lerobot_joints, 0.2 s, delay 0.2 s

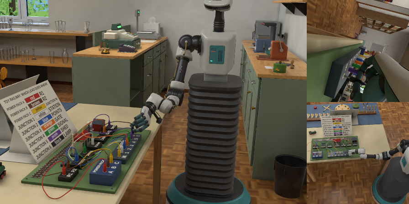R joints 23 8 81 -16 -33 -49, 646 -374 828, 52 -73 -44, 82 57 0, 0, tips 19 35 106, 20 56 108, 6 45 62, -10 43 56, -22 42 51. Torso joints 294. Base. Camera 2238 28 1416, -95 -18 -26, -19 98 2
{"j1.pos": 23.3, "j2.pos": 8.1, "j3.pos": 81.1, "j4.pos": -16.0, "j5.pos": -33.4, "j6.pos": -48.6, "grip.pos": 0, "thumb_x.pos": 18.9, "thumb_y.pos": 35.2, "thumb_z.pos": 106.5, "index_x.pos": 20.0, "index_y.pos": 56.0, "index_z.pos": 108.5, "middle_x.pos": 6.3, "middle_y.pos": 44.9, "middle_z.pos": 62.5, "ring_x.pos": -9.8, "ring_y.pos": 43.4, "ring_z.pos": 55.6, "little_x.pos": -21.9, "little_y.pos": 41.8, "little_z.pos": 51.0, "t1.pos": 293.6, "forward.pos": 0.0, "left.pos": 0.0, "turn_left.pos": 0.0}

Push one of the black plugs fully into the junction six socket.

{"j1.pos": 23.1, "j2.pos": 8.1, "j3.pos": 80.9, "j4.pos": -16.1, "j5.pos": -33.0, "j6.pos": -48.4, "grip.pos": 0, "thumb_x.pos": 19.7, "thumb_y.pos": 42.8, "thumb_z.pos": 103.0, "index_x.pos": 20.6, "index_y.pos": 47.8, "index_z.pos": 104.0, "middle_x.pos": 6.3, "middle_y.pos": 45.0, "middle_z.pos": 63.2, "ring_x.pos": -9.9, "ring_y.pos": 43.0, "ring_z.pos": 55.7, "little_x.pos": -21.4, "little_y.pos": 41.2, "little_z.pos": 51.5, "t1.pos": 293.6, "forward.pos": 0.0, "left.pos": 0.0, "turn_left.pos": 0.0}
